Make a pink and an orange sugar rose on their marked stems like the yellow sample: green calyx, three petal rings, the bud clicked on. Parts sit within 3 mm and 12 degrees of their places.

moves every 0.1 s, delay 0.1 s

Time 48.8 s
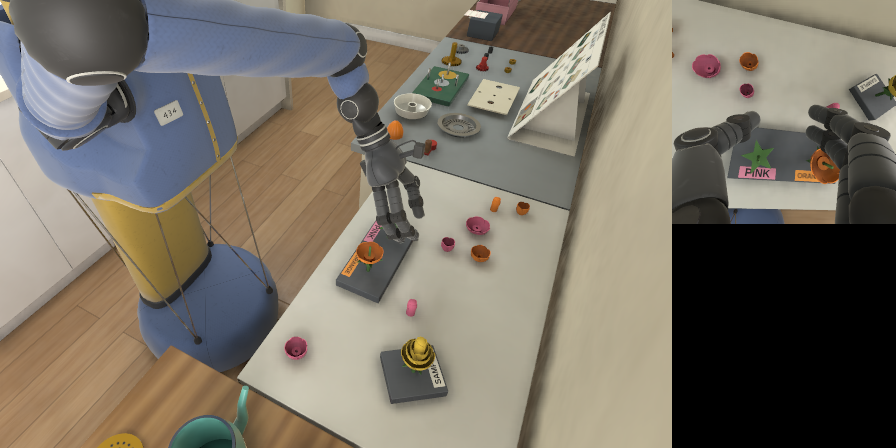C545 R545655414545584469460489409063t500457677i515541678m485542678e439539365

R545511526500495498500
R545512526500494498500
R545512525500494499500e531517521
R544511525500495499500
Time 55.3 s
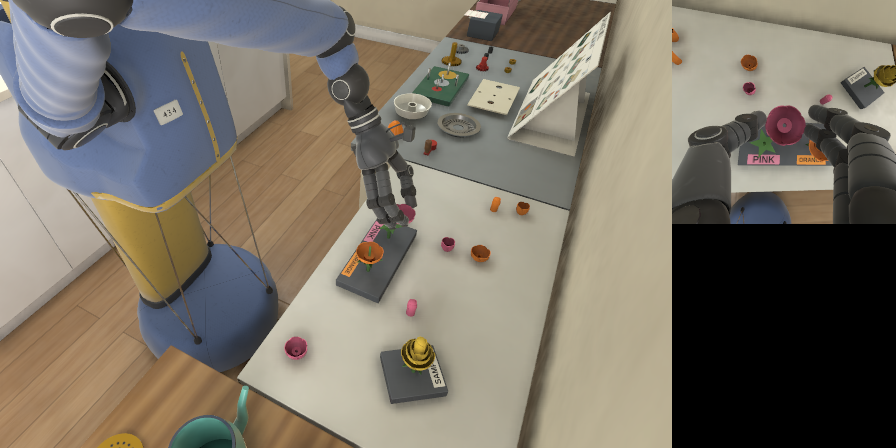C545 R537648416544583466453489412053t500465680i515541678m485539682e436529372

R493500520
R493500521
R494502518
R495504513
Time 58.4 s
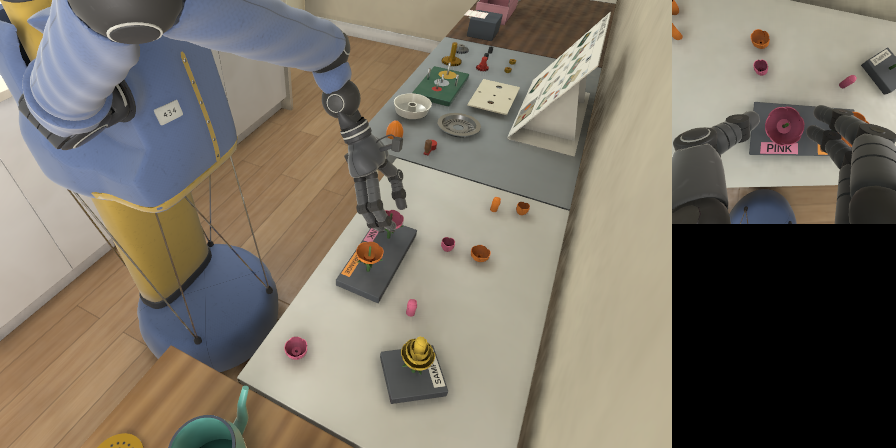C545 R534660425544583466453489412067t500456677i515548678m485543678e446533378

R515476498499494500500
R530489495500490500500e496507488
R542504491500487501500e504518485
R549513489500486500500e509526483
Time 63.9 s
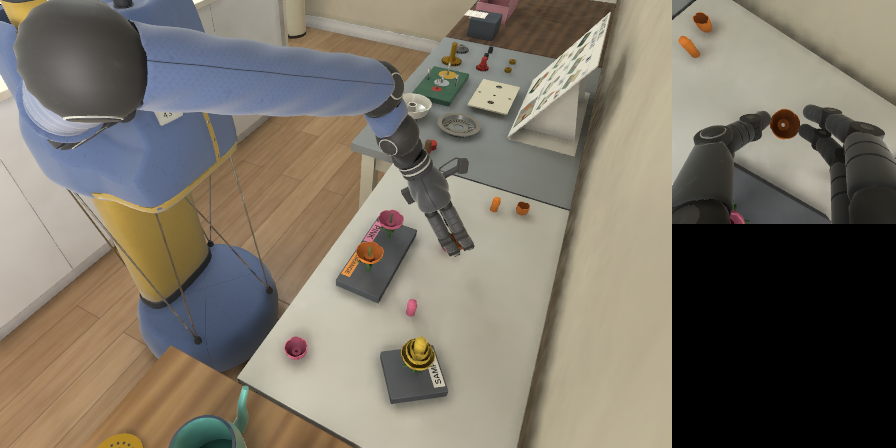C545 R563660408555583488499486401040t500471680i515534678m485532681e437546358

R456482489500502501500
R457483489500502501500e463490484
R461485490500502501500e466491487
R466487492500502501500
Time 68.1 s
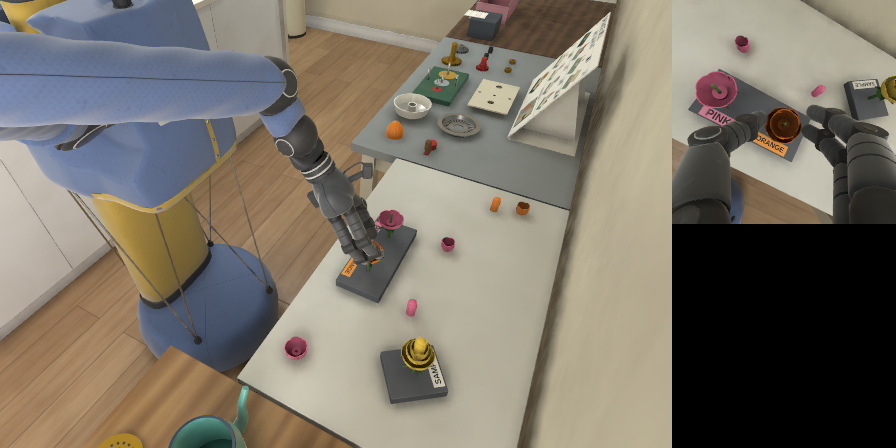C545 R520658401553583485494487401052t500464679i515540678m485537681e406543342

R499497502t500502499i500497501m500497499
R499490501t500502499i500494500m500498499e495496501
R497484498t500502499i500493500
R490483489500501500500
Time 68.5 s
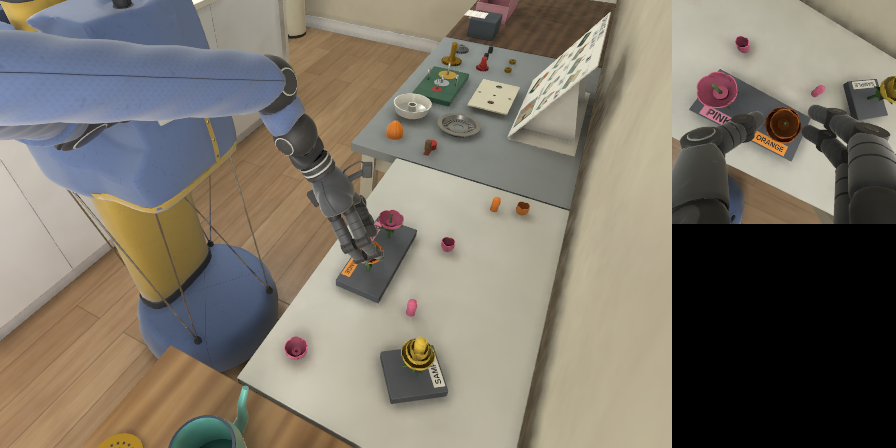C545 R520657401553583485493487401053t500462677i515540678m485536679e405541343

R482488479
R476499468500501500500e460515479
R472509462500502501500e457522475
R470514460e455527475
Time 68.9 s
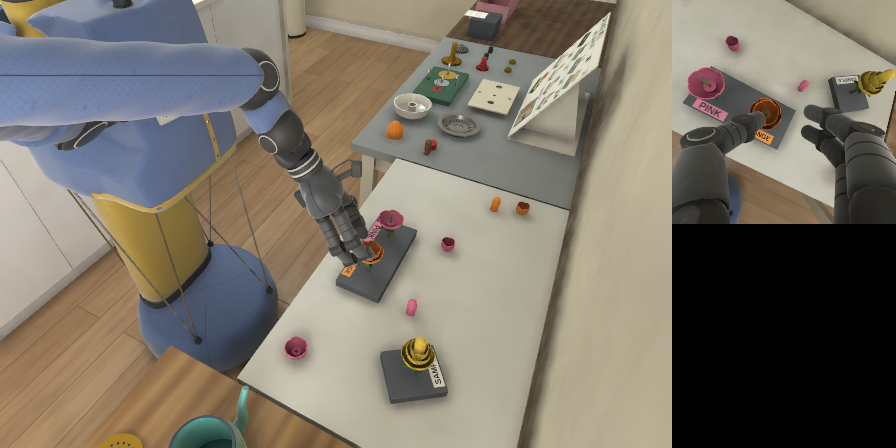C545 R514652392553583485492487401049t500464676i515535678m485535678e392543338

R469514460500502501500e453530476
R469514461500502502500e453532477
R470514462
R473513465500501501500e457543480
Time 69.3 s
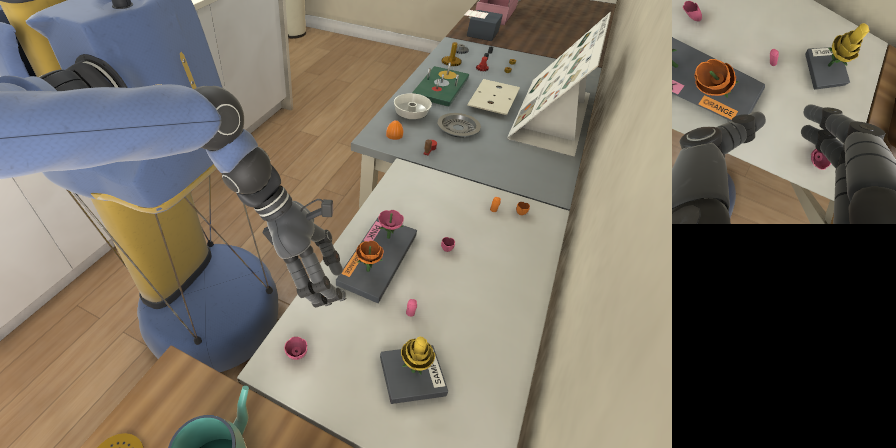C545 R501659374551584484490487401049t500464676i515535678m485535678e373555328

R476511469500502501500e462551480
R480509474e470546485
R484507480499501501500e475531491
R489504487
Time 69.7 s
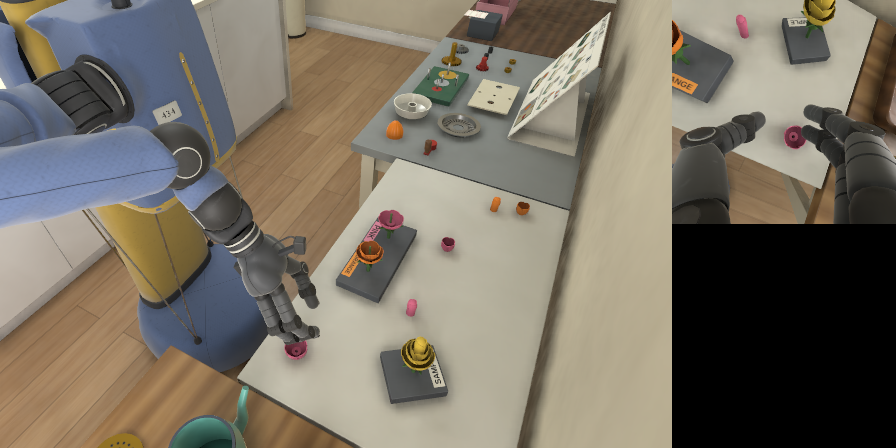C545 R490665360550585484488488401049t500464676i515535678m485535678e356573320

R493501493
R496500496
hold
R499499500
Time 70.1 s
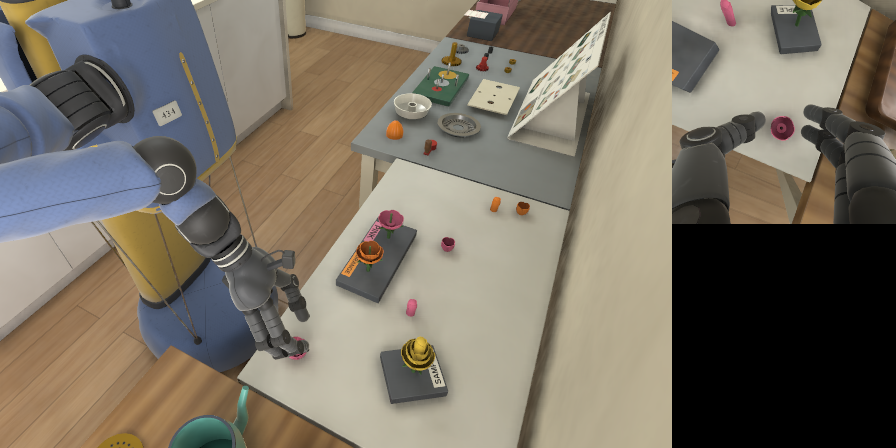C545 R487666355549585483488487402049t500464676i515535678m485535678e351578319

hold
hold
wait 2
R499505502e499512497
R498512501e499520495
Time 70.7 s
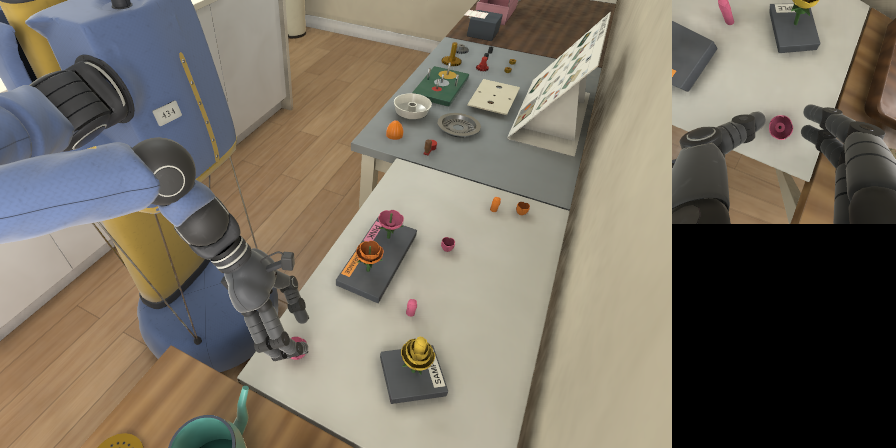C545 R487666354549585483488487402049t500464676i515535678m485535678e351578319

R498517501e498520495
R499518501
R499514502
R499509501
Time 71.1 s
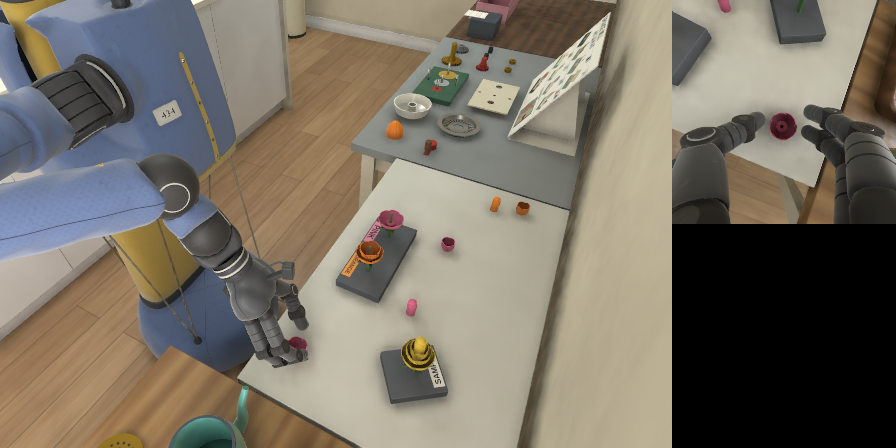C545 R486673354549585483488487402049t500464676i515535678m485535678e351584317

R499504501
hold
hold
R500498502t500502501m500498500
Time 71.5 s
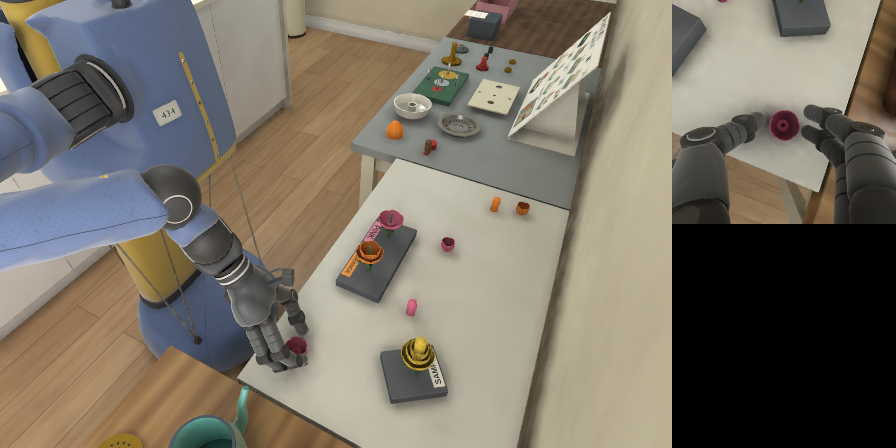C545 R486676354549585483488487402049t500464676i515535678m485535678e351586316

Rm500498501
hold
Rt500502501m500498501
Rt500502501
Rt500502501m500498501
Rt500502501
Rt500502501m500498501
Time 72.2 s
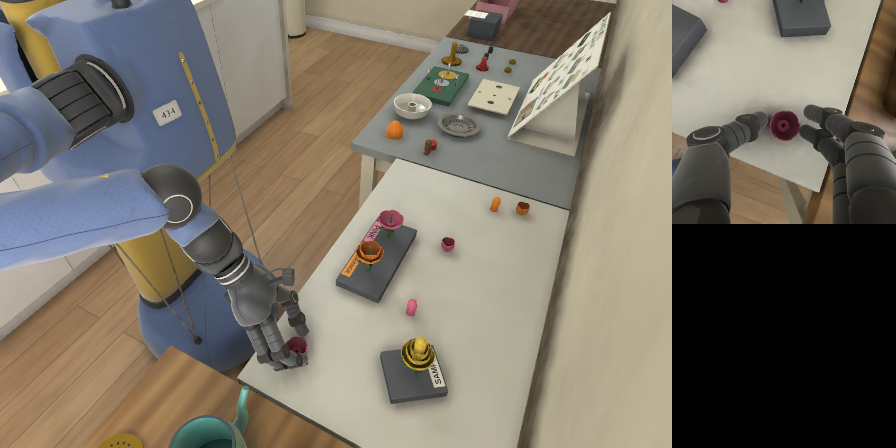C545 R486676354549585483488487402044t500467678i515535678m485532679e351586317

Rt500502501
Rt500503500
Rt500504500m500498500
Rt500504499
R500498501t500504499m500498500
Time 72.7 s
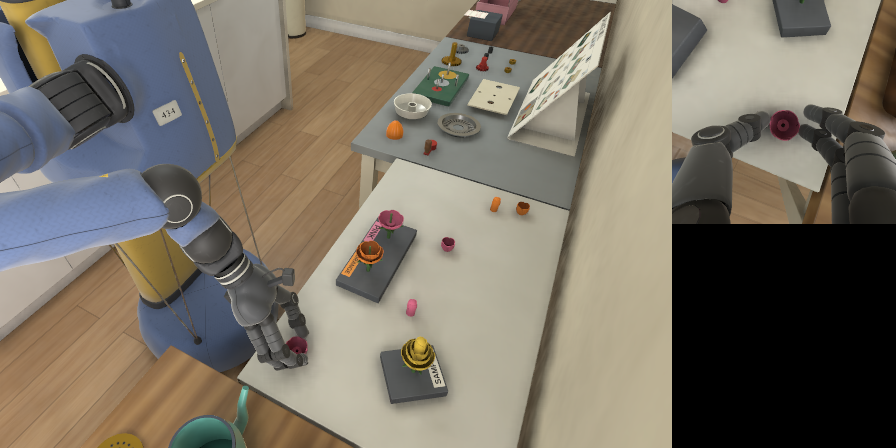C545 R486676354549585483488487402041t500470679i515535678m485531681e351586317

R500492501
R500485502m500497500
R500476503500498500500t500502500
R502470506500495500500e493492503
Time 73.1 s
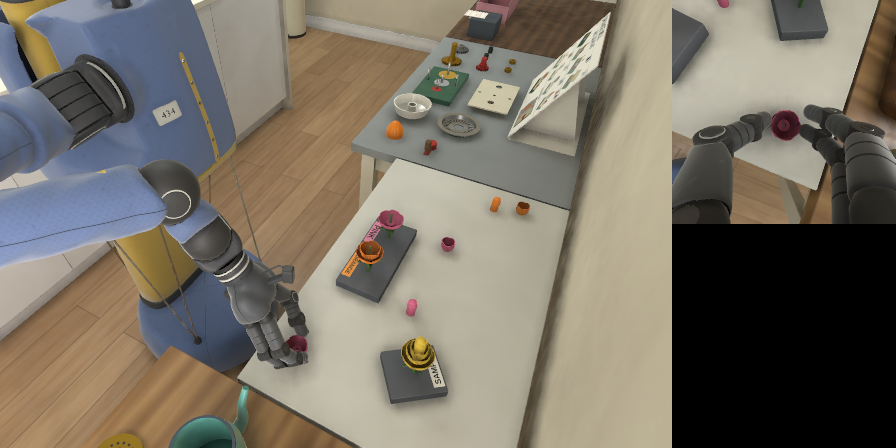C545 R486673354549585483488487402039t500472679i515535678m485532681e351585317

R509469516500492500500
R517471527500490500500
R523477535500488501500
R526482540500488501500e527481503
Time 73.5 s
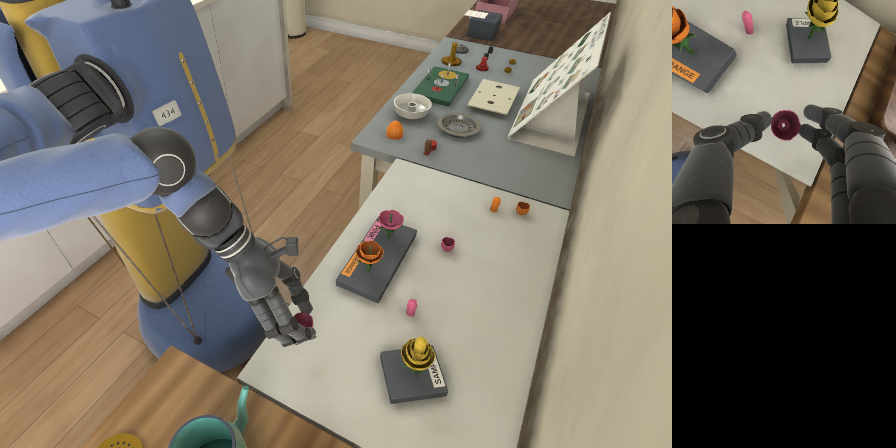C545 R490661361551585488499487401039t500472679i515535678m485532681e353579318

R527485542500488500500e530481505
R526485542500488499500e529484506
R526485541501487500500e529486506
R526485541501487500500e530487507
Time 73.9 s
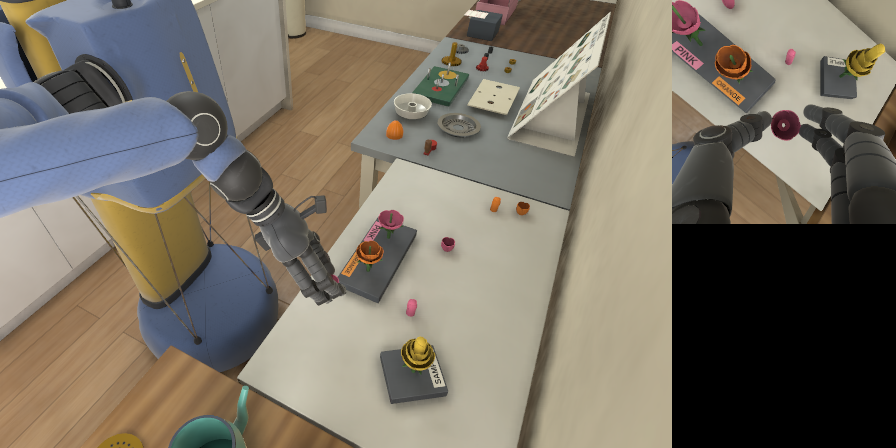C545 R501655378552586497517487402039t500472679i515535678m485532681e368569321

R526485542501488499500e531487509
R526485542500488499500e531488509
R526484540500488499500e531490509
R524487539501488500500e529491510
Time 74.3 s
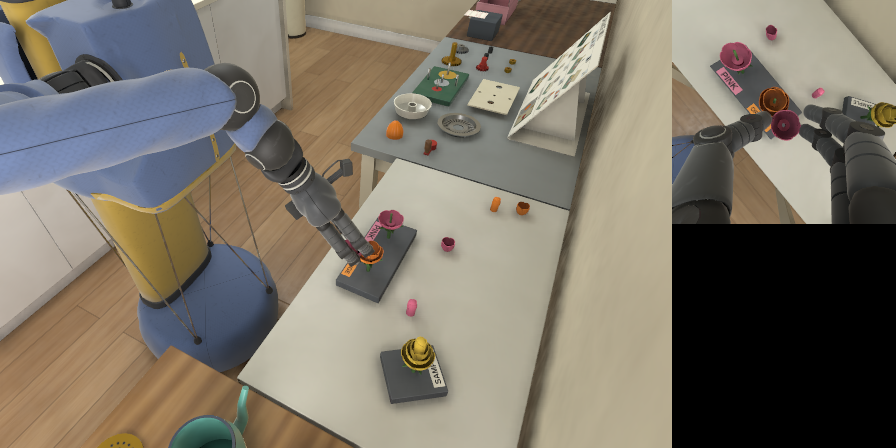C545 R513649396551586507534487407039t500472679i515535678m485532681e383561326

R522488535501489500500
R519490531500491499500
R516495525500493499500
R512501520501494500500
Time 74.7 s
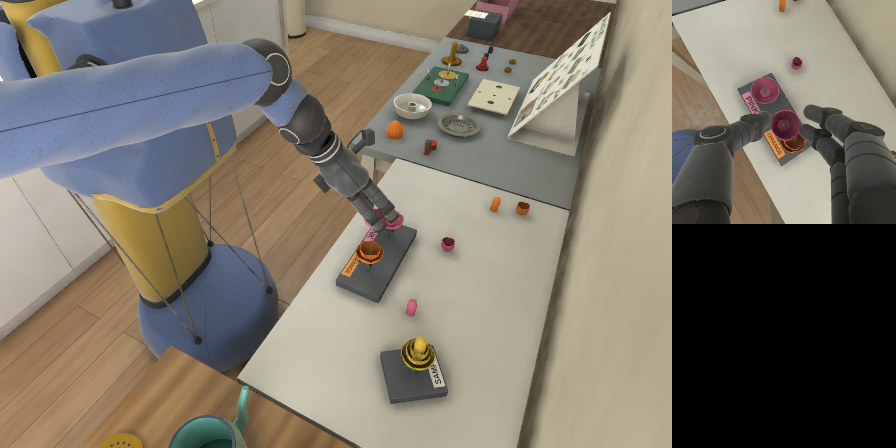C545 R523644411549586515548487413039t500472679i515535678m485532681e396557331

R507505512
R502506506
R500504503500500499500
R499502502
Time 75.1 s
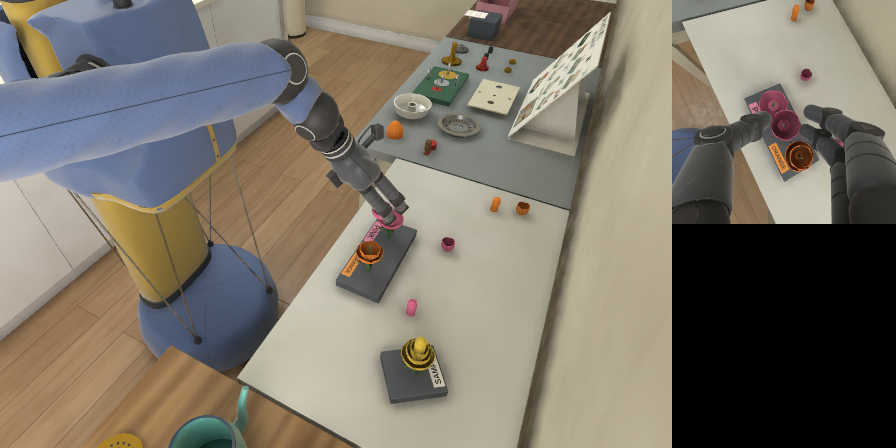C545 R526646416548586518553488416039t500472679i515535678m485532681e402557332

hold
hold
hold
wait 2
R504499506
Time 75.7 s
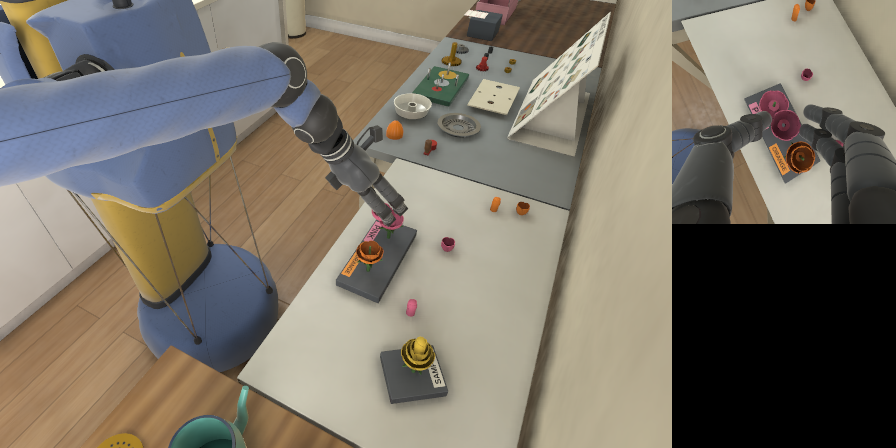C545 R526647417549585518553487416039t500472679i515535678m485532681e402558332

R509500512e512496506
R512501517
R512501519
R510502516
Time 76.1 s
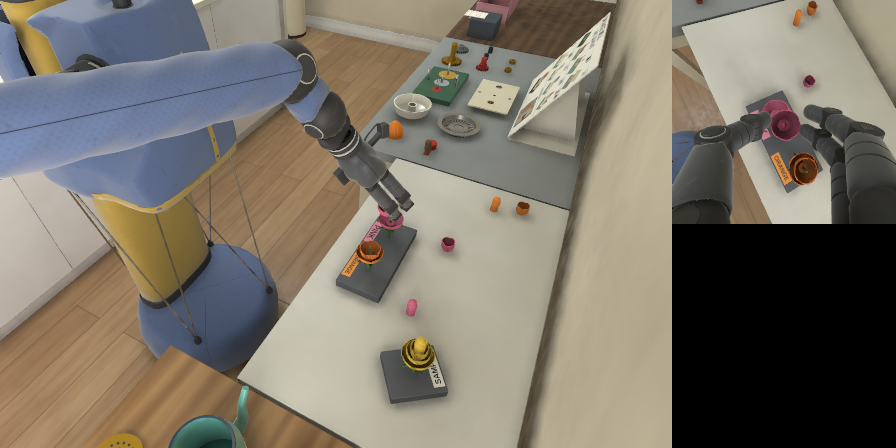C545 R530648421549585518553488416039t500472679i515535678m485532681e407556335

R507503511
R503505506
R501506503
R500507501
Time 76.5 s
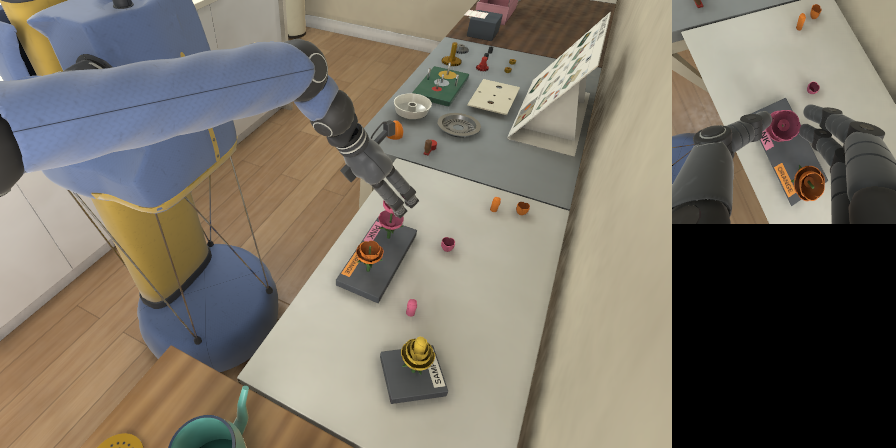C545 R533650425549585518553488416039t500472679i515535678m485532681e413556337

R499507501
R499507501
R500507502
R500510502
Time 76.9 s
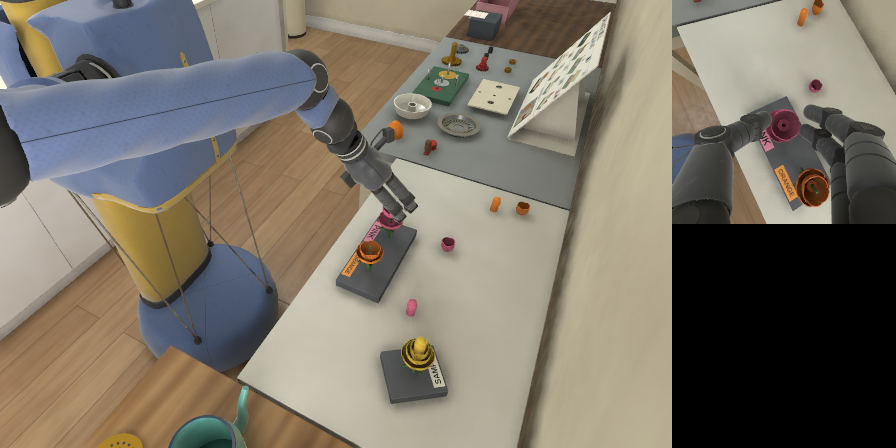C545 R533654425549585518553488416039t500472679i515535678m485532681e414558336

R499512502
R499508501
hold
hold
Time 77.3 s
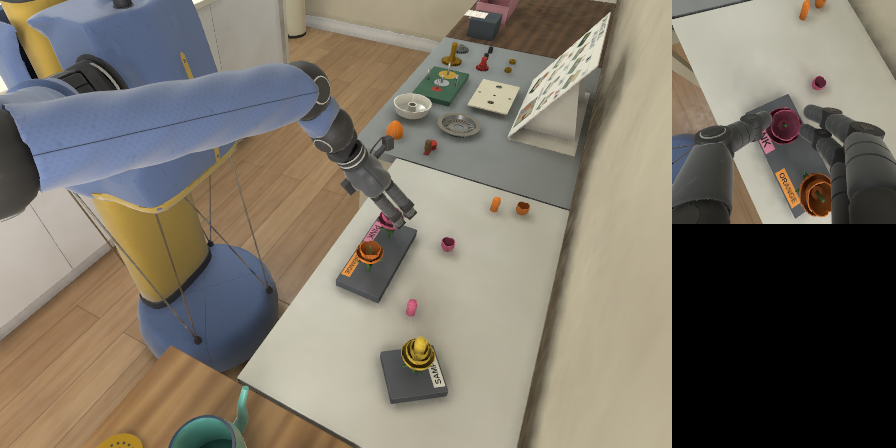C545 R533658425549585518553488416039t500472679i515535678m485532681e415561336

hold
Rt500501500m500498500
Rt500499500m500499500
Rt500498500i500502500m500502500
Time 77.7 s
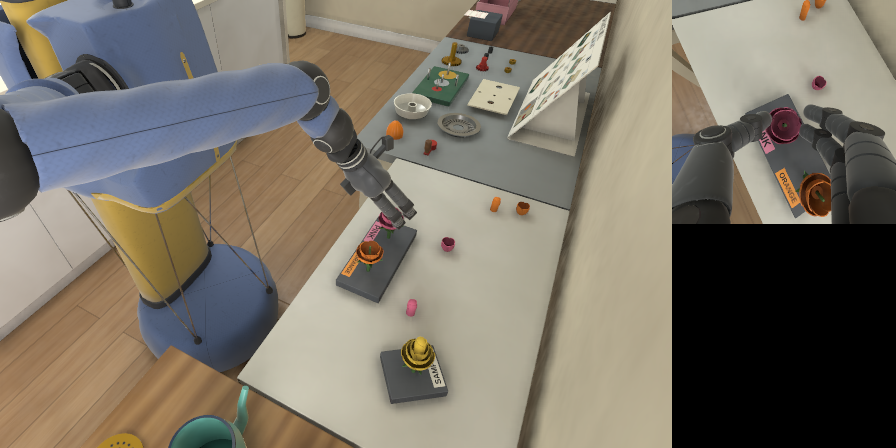C545 R533658425549585518553488416040t500472679i515535678m485532681e415561336

Rt500497500i500503500m500503500
Rt500496500i500505500m500505500
Rt500490499i500508500m500507499
Rt500492498i500506500m500503498
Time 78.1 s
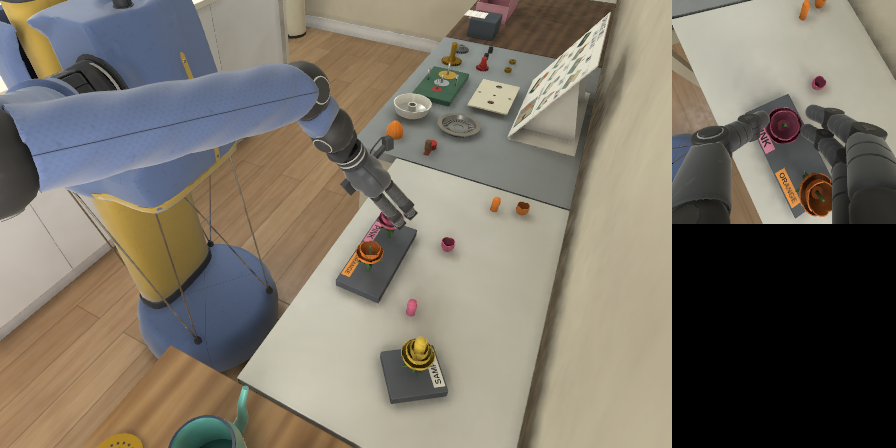C545 R533658425549585518553488416047t500468679i515538678m485536682e415561336

Rt500496498i500502500m500499497
R500498501t500501499i500497500m500497498
R500492501t500502499i500495500e498496501
R502487501i500493500m500499499
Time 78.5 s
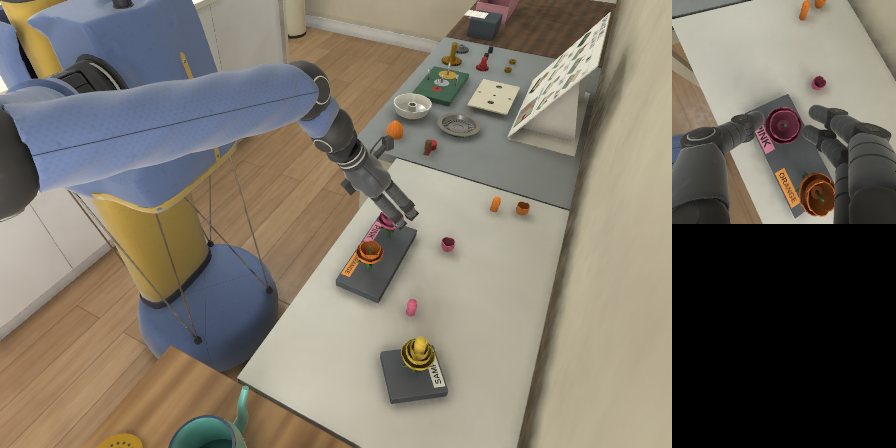C545 R533658425549585518553488416054t500462677i515541678m485536679e415561336

R510484501499504500500
R520487500499508500500
R530498499499512499500
R535511498499515498500
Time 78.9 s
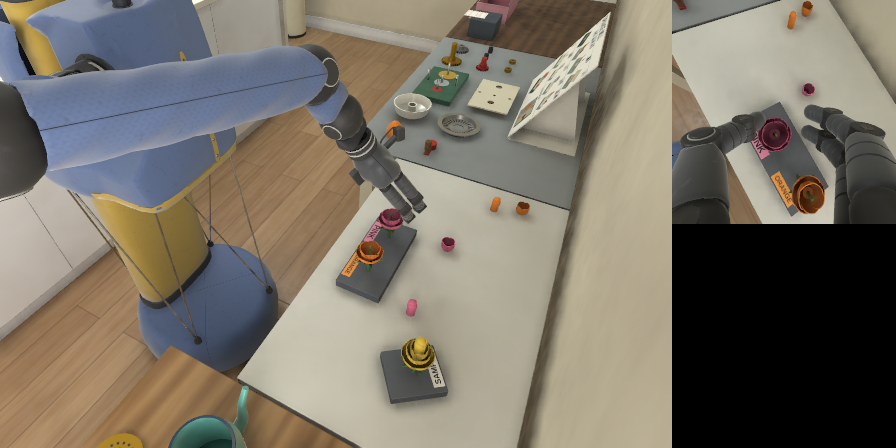C545 R539652425550585514546487412049t500464677i515535678m485535678e418556339

R538518497499516498500e537503520
R538517497498516498500
R534515498498515498500
R529513498499513498500
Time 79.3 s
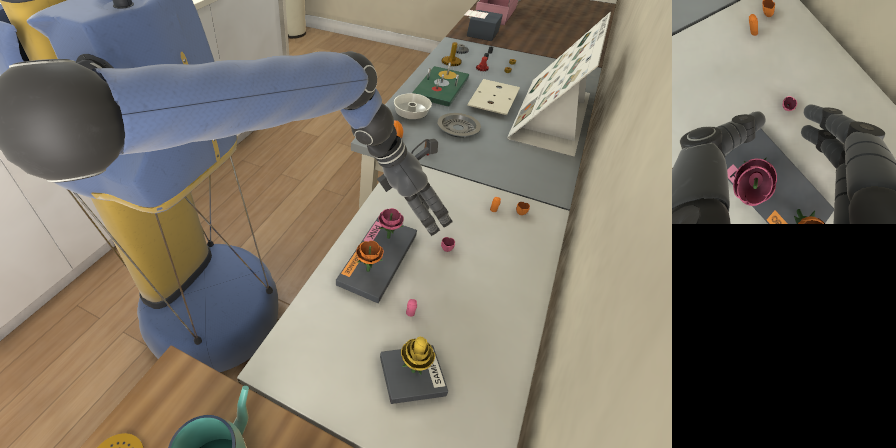C545 R556660422553585501525485404049t500464677i515535678m485535678e433557348

R524511498499511498500
R519509499499509499500
R513505500499505499500
R508502501499502499500
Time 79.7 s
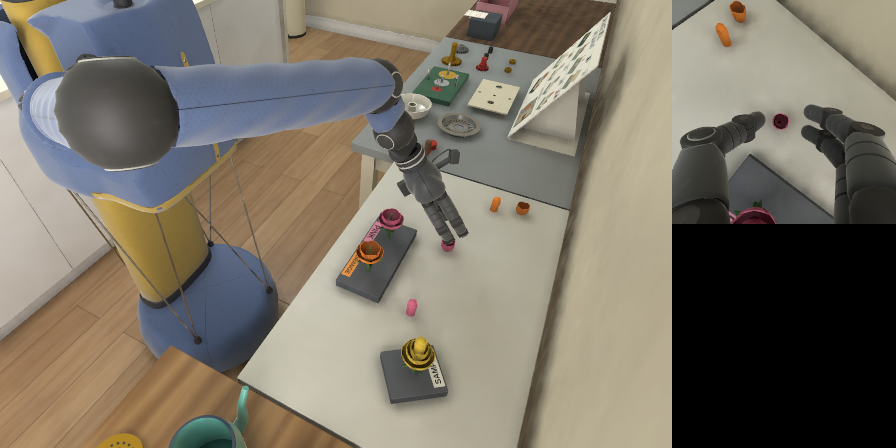C545 R566665421554584492510484402049t500464677i515535678m485535678e444559355

R504501501
R502500501
hold
R500499501
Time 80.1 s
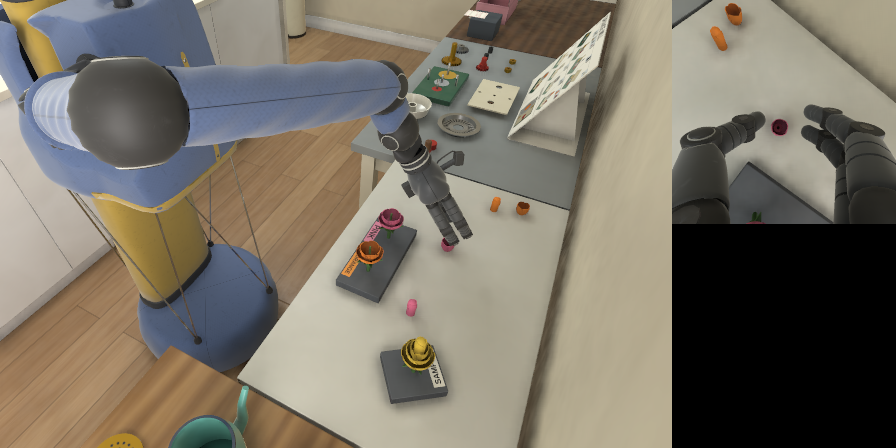C545 R567666421554584491509484402049t500464677i515535678m485535678e447560357

R500499501500501500500
hold
hold
hold
R499505502t500505500i500495500m500495500
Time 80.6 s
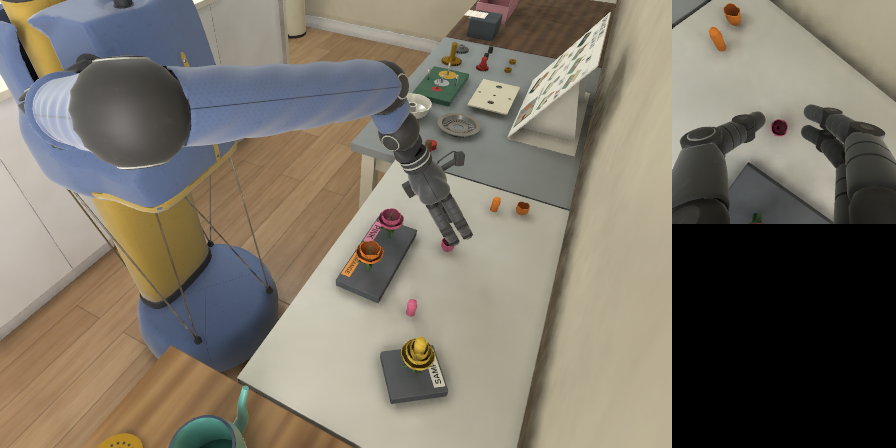C545 R567666421554584491508484402049t500464677i515535678m485535678e447560357

R499512502
R499517502t500505500i500495500
R499518502t500502500i500499500m500499500e505510499
R499515502t500504499i500497499m500497499
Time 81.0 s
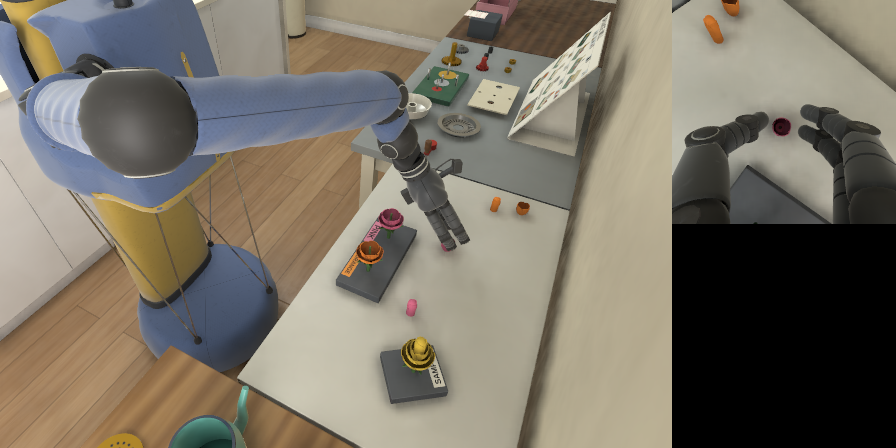C545 R567672421554584491508484402039t500469677i515530678m485531678e448562357

R499510502t500501500i500499500m500499500
Rt500504499i500497499m500497499
Rt500499501i500500501m500500501
hold
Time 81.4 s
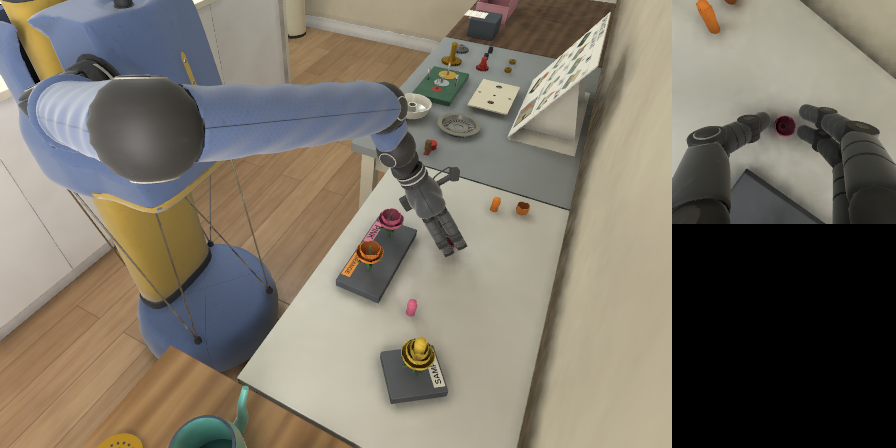C545 R567676421554584491508484402035t500472676i515528677m485529677e450564357

hold
Rt500502501m500498501
Rt500502501
hold
Rt500502501m500498501
hold
Rt500502501m500498501
Rt500503500
Rt500503500m500498501
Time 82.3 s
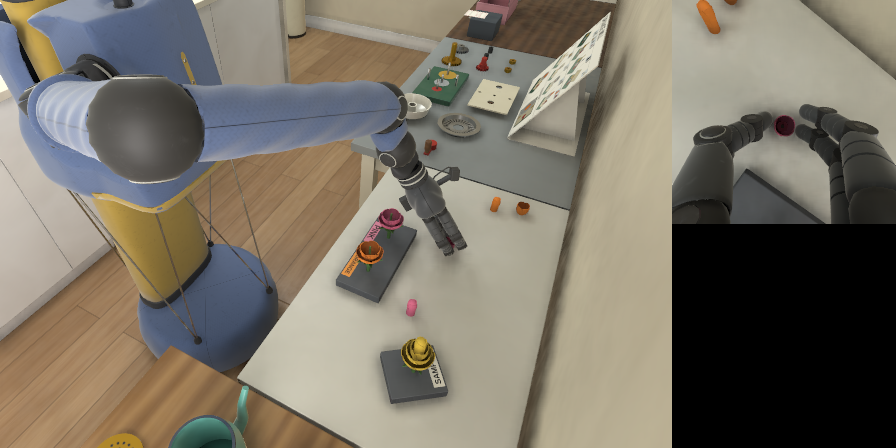C545 R567676421554584491508484402032t500473679i515529678m485527680e450564357

Rt500504499m500498500
Rt500504500m500497500
Rm500496499
Rt500504499
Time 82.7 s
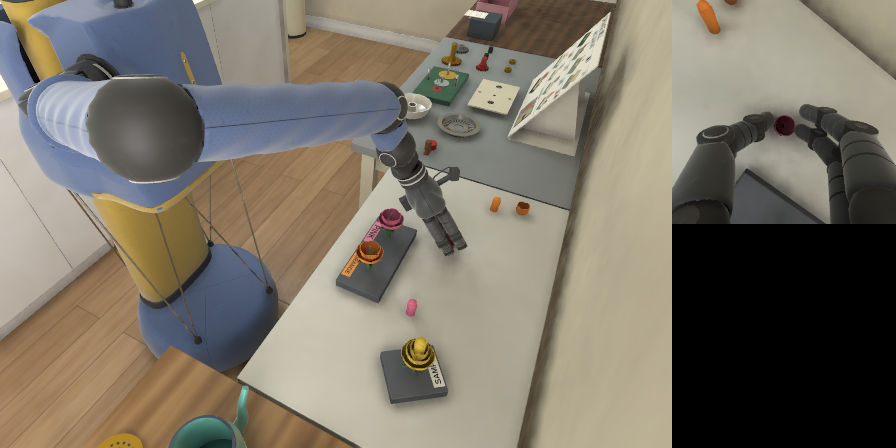C545 R567676421554584491508484402029t500477678i515529678m485526681e450564357

Rt500505499
R499492501t500506498
R499484501t500506498
R498475502500506500500t500506498
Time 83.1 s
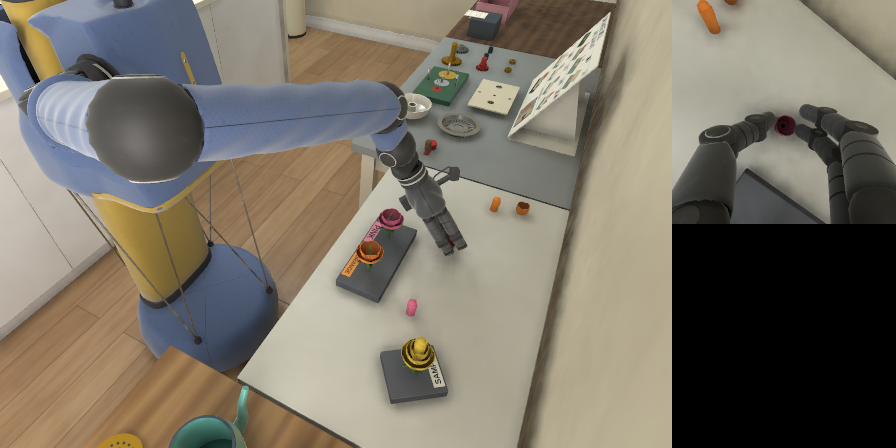C545 R567675421554584491508484402027t500478678i515529678m485526681e449564357

R496471502499512500500
R491470503499516500500
R485473501499518500500
R480477500500519500500
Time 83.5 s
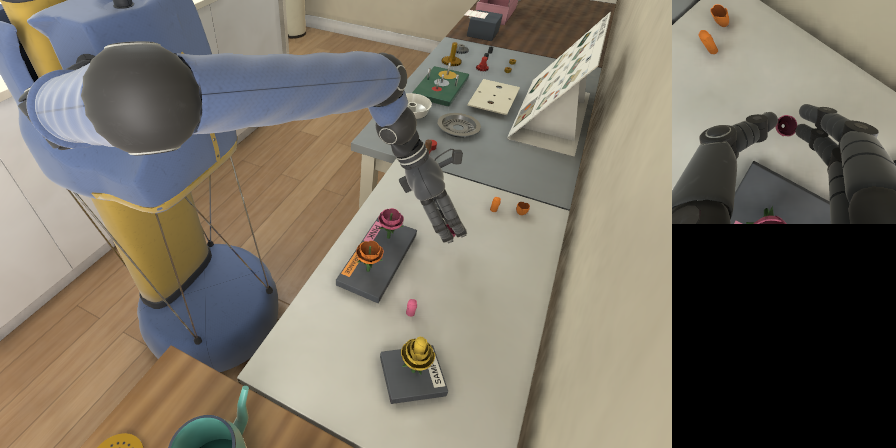C545 R565664421552584483494484401026t500480678i515529678m485527681e450556361

R476481500500520501500e504477521
R474483500499520501500e502465530
R473484501499519501500e498455539
R472484501499519501500e496457539
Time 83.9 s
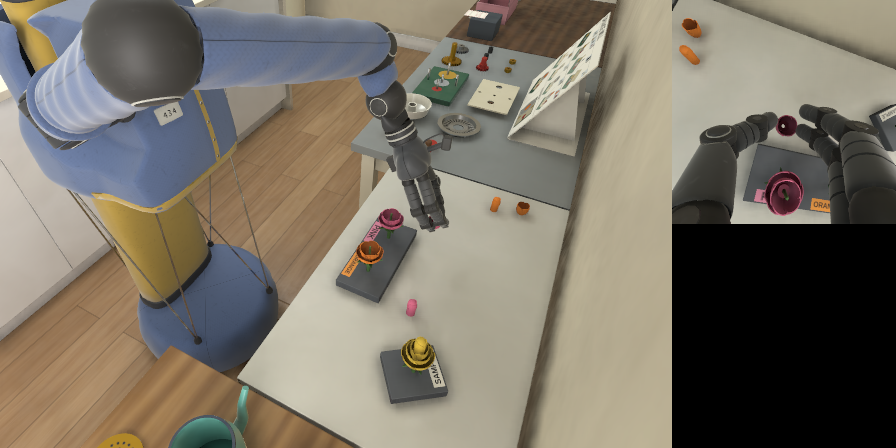C545 R555656420546584470467485407026t500480678i515529678m485528681e450545371

R472483500499520500500e496462537
R474485499499519501500e496467535
R477487499500516501500e495471534
R483490500500512501500e494478526
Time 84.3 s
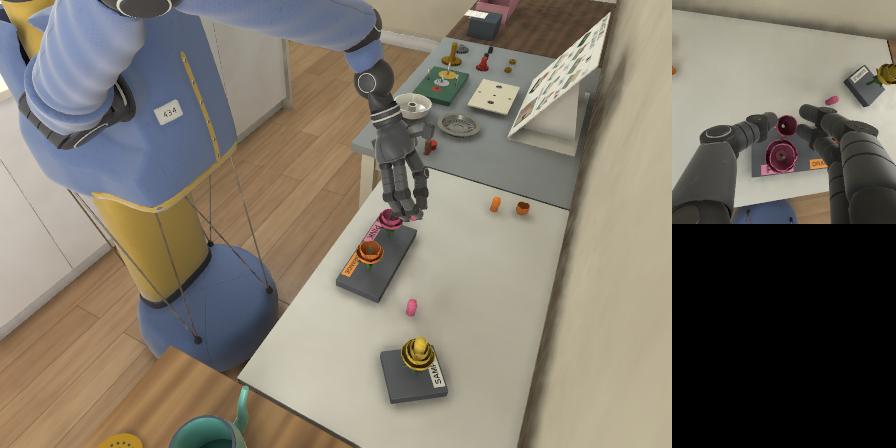C545 R544650420536583458443484419026t500480678i515529678m485528681e447527386

R488492501500507501500e496485517
R493496501e498493508
R497497501e499498501
Re501502499
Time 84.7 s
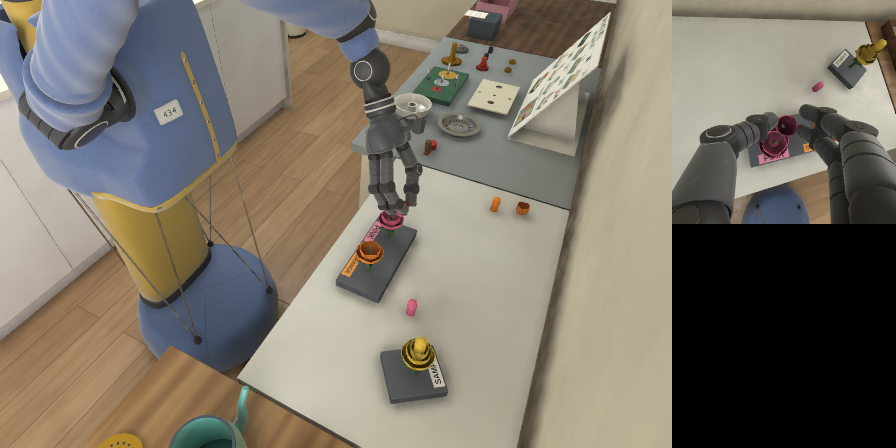C545 R538647419530584455434484426026t500480678i515529678m485528681e444519394

R499498501
hold
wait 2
R497499505
R495500509
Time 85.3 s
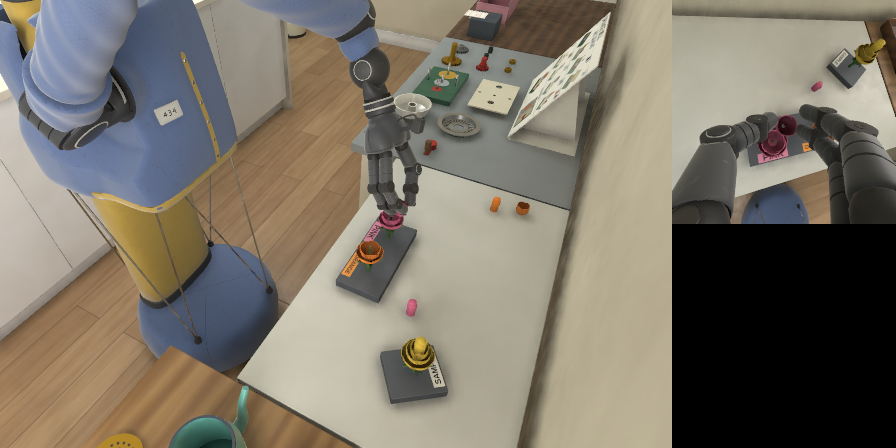C545 R538647419530584455434484426026t500480678i515529678m485528681e444519394

R493501513
R493502514
R494503512
R496504508
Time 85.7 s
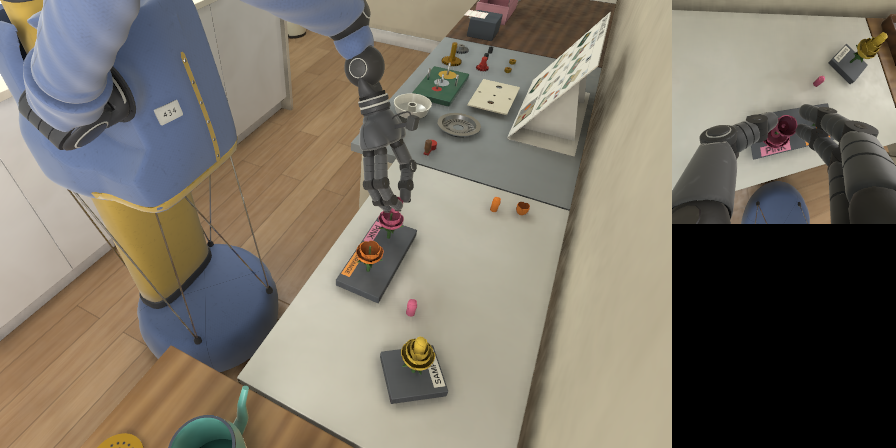C545 R535647423530584455434484426026t500480678i515529678m485528681e445519396

R498506505
R499507502
R499507501
R500506501
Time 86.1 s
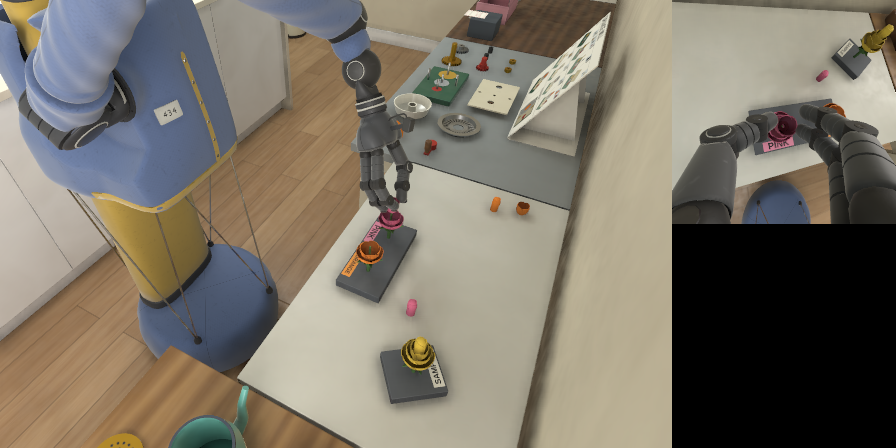C545 R534650425530584455434484426026t500480678i515529678m485528681e447520397

R500506502
R499507502
R499507501
R499506501
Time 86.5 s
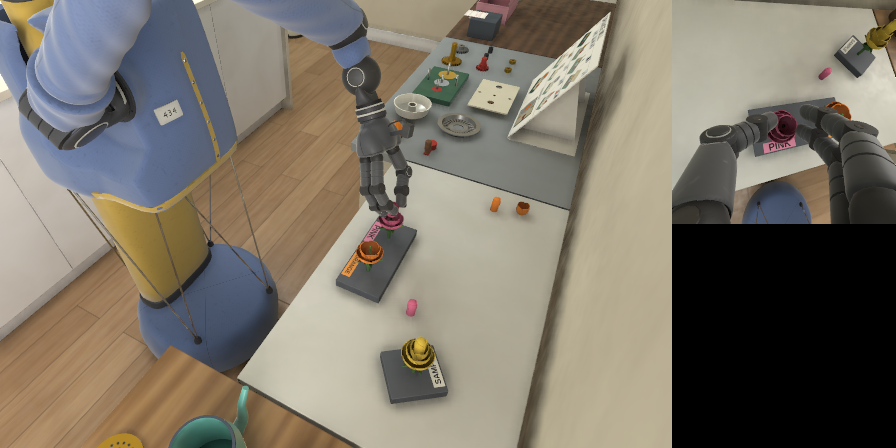C545 R534654425530584455434484426026t500480678i515529678m485528681e449522397

hold
hold
R500498501
hold
